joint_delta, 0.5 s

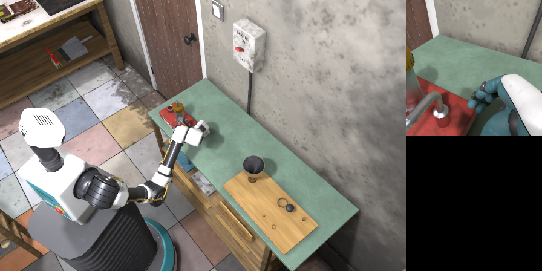R joints 29 6 95 24 -76 28, 608 -188 85, 13 54 -83, 97 -23 0, 40, tips 15 19 124, 23 74 125, 6 75 125, -10 40 66, -21 39 59. Torso joints 337. Base. Camera -243 -842 1496, 48 34 -81, 50 -86 -7

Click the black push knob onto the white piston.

R485555536496503580510t500495500i500505500m500505500r500500500l500500500 B500500500
